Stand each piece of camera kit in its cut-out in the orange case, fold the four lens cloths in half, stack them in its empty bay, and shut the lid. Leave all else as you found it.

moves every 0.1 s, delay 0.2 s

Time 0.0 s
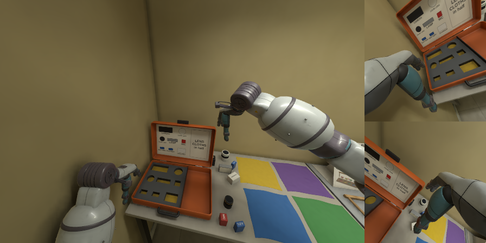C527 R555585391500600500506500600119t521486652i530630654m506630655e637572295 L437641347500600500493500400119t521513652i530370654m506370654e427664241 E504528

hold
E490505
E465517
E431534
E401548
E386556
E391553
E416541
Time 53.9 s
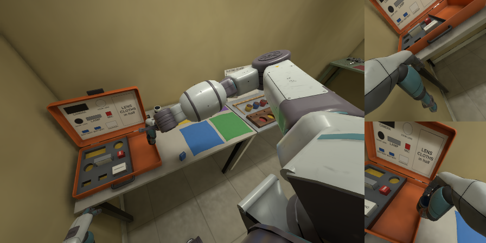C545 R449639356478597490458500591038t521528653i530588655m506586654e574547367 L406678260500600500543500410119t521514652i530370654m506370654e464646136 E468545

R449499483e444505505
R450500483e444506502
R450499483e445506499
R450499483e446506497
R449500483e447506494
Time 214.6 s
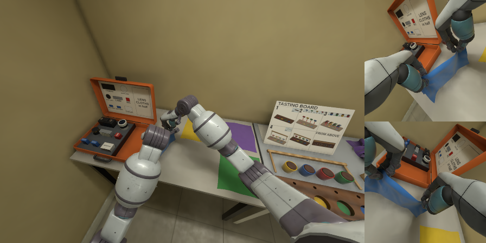C545 R476646380502600498410502543000t522554650i530570655m506567651e575631302 L460645343501600499571498430000t523445650i529426654m506433653e436657242 E495545

R467506509500493501500e477491515 L479506505500492501500
R466506508500495500500e483485520 L476506506500494501500
R466505509501497500500e483485518 L471505508
R466506508501498500500 L469505508501498501500
R466508507 L467507507
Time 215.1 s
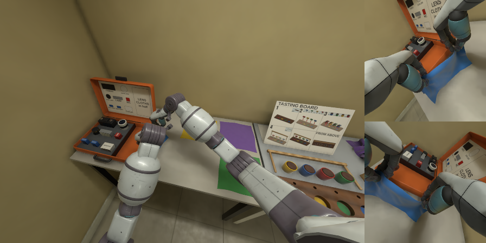C545 R459649385502600498405503531000t522554650i530569655m506567651e564624311 L449648346500600499581499441000t523445650i529426654m506433653e437657242 E495545

R466507508 L466507507
R466506508 L466506508
R468507507 L467506508
R473505506 L472505506
R480504504 L480503504e487498498
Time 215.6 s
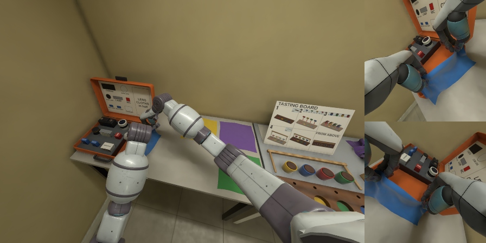C545 R441653389502600498405502530000t522554650i530569655m506567651e549621315 L433651350500600499582499442000t523445650i529426654m506433653e429656240 E495545

R488502503 L488502502
R494501502 L493500502
R498500501 L498500501
hold
R500500500500500501500
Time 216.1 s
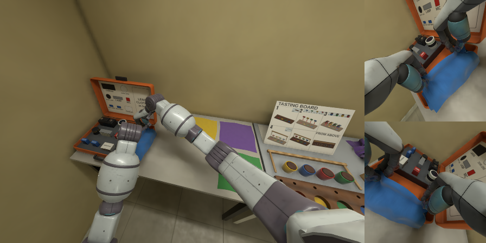C545 R434654391502600499405502530000t522554650i530569655m506567651e543619315 L425653352500600499582500442000t523445650i529426654m506433653e425656240 E495545

hold
hold
hold
hold
R500499500
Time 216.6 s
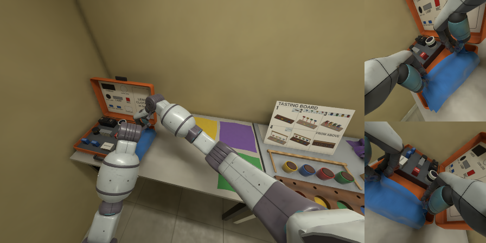C545 R434654391501600499405501530000t522554650i530569655m506567651e543620315 L425653352500600499582500442000t523445650i529426654m506433653e425656240 E495545

L500499500500500499500
hold
hold
hold
hold
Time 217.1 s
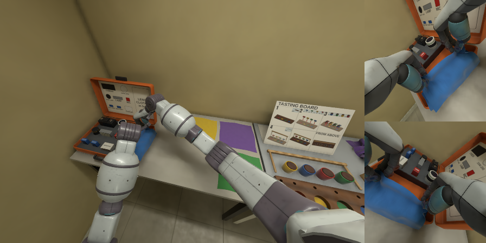C545 R434654391501600499405501530000t522554650i530569655m506567651e543620315 L425652352501600499581499442000t523445650i529426654m506433653e425656240 E495545

hold
R498502501 L499502501
R496504502500501500500 L498505502500501500500
R494507504500502500500 L496508503
R492508505501502500500 L495510503500501500500
R490509505501503500500 L494511504500501500500
R489511505501503500500 L494513504500502500500
R489512505500503500500 L493513504
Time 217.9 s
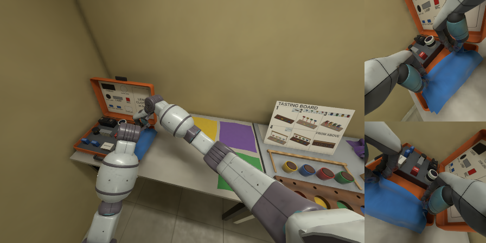C545 R430657393501600499406501533000t522554650i530569655m506567651e540619315 L423656353500600499581499441000t523445650i529426654m506433653e424656239 E495545

R487511505500503500500 L492513504500501500500
R487509504e492493505 L490512504
R487510504e497488510 L490511504
R487509504e498485512 L489510503
R486509503e496485511 L489510503
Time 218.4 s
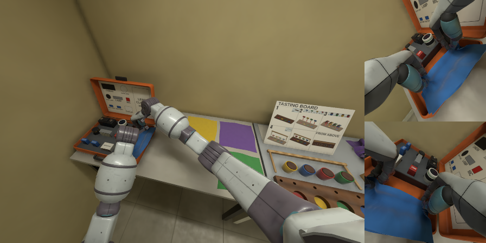C545 R425662395501600499407502537000t522554650i530570655m506567651e535616317 L419662355500600499580499439000t523445650i529426654m506433653e423656237 E495545

R486509502e495486510 L489511502
R487510502e494486509 L489511502
R488510502e493489507 L491510502
R491509502e493491505 L493508502
R494509501e495494503 L495508501
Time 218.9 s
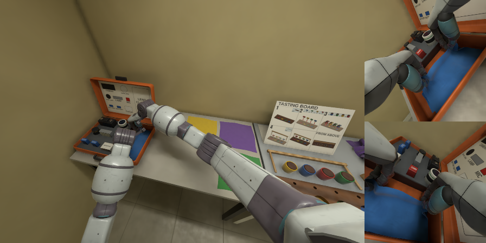C545 R418667396502600499407502537000t522554650i530570655m506567651e532609322 L414668356500600499580499439000t523445650i529426654m506433653e420656235 E495545

R496505502e498494504 L496505501
R497502501e500494504 L498503500
R499502500e502495504 L499502500
Re502496503
Rt502516494i499483493m501498500
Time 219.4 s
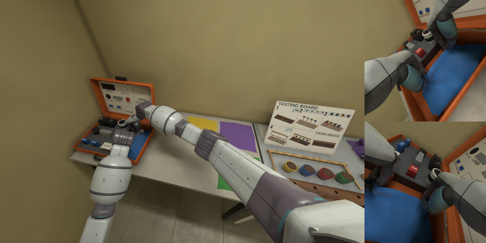C545 R415670397501600499407501537000t522554650i530569655m506567651e531606324 L412670357500600499580499439000t523445650i529426654m506433653e420656234 E495545

Rt502514495
R500501500t502516494
Rt503518492i499480492m500497499
Rt503519492
hold
Rt502513495i498484494m500498499
Rt501507498i499488496m500501500
Rt501505499i499489497m500501501
hold
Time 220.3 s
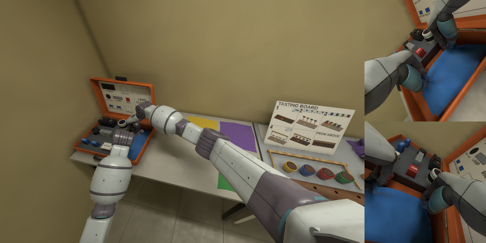C545 R415670397501600499407501537000t522554651i530569655m506567652e531605324 L412670357500600499580499439000t523445650i529426654m506433653e420656234 E495545

Rt501505499i499491497m500502501 Lt501486494i501517494m501505497
R501499500t501498500i499497498m500505501e503496503 Lt500498499i501508497m500498499
R502498500t500490501i500505499m500508502e506494505 L499500500t498514502i501498499m500489500
R504497500t500487501i500508499m500509501e508493506 L499499500t497520503i500493500m500486501
R503498498t500488501i500509500m500507501e507495504 L499499500t497521503i500490501m500488502
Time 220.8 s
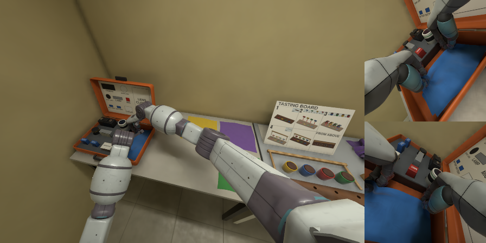C545 R416670397501600500407501537000t521551652i530569655m506569653e532604325 L412670357500600499580499439000t524446650i530426654m506431653e420656234 E495545

R503497499t500494501m500506501 Lt499511501i500494501m500494501
Rm500503500 Lt500503500m500499500
Rm500501500 L499500500
R500500500m500499500
hold
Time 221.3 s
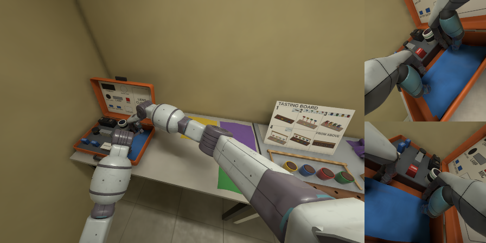C545 R417669396501600499407501537019t521539653i530577655m506579654e535603326 L411670357500600499580499439027t521466653i530418655m506418654e419656234 E495545

hold
R501500500m500499500
hold
R500499500t500499500i500501500m500501500 Lt500502500i500498500m500498500
R499496500t500495500i500504500m500505500 L500496500
R499492499t500494500i500506500m500506500 L499491500
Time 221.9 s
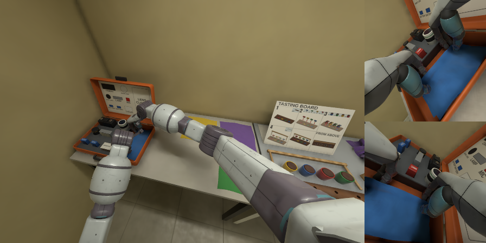C545 R417669396501600499407501537018t521539654i530577655m506577655e535603326 L411670357500600499580499439026t521465653i530419655m506419654e419656234 E495545

R500487499 L498485500
R500483499 L498481500
R500478499 L497476500e492496509
R500476499 L497474500
R499477499 L496476500
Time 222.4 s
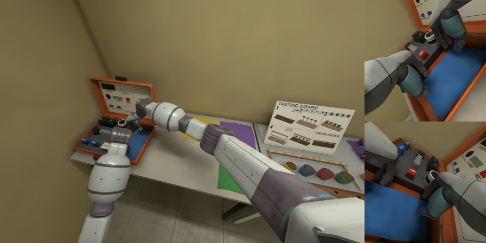C545 R417663396501600499407501537030t521533654i530583655m506583655e537601328 L410663357500600499580499439030t521467653i530417655m506417654e418655237 E495545

R500480499500500500500 L497479500
R500484500 L498483500
R501488500 L499487500
R500493500 L500493500
L499496500
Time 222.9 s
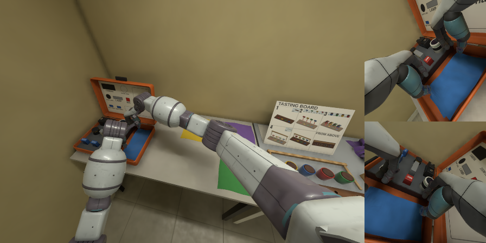C545 R417653396501600500407501537030t521533654i530584655m506583655e538598330 L409653357500600499580499439030t521467653i530417655m506417654e416653242 E495545

R499499500
hold
hold
hold
R508499498t500498500i500502500m500502500 L508499498t500504500i500497500m500496500
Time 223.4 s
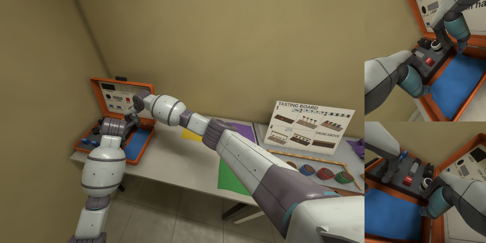C545 R417651396501600500407501537030t521533654i530584655m506583655e538598330 L409651357500600499580499439030t521467653i530417655m506417654e416653243 E495545

R517497496t500494500i500505500m500506500e521502502 L516498496t500507500i500493500m500493500
R528496493500499500500t500491500i500508500m500509500e533503502 L527496492t500510500i500490500m500490500
R536494491t500489500i500510500m500510500 L535494490501500500500t500511500i500489500m500489500
R543493489t500489500i500511500m500511500 L541493489t500510500i500491500m500491500
R546493487 L545493487m500494500e520504501
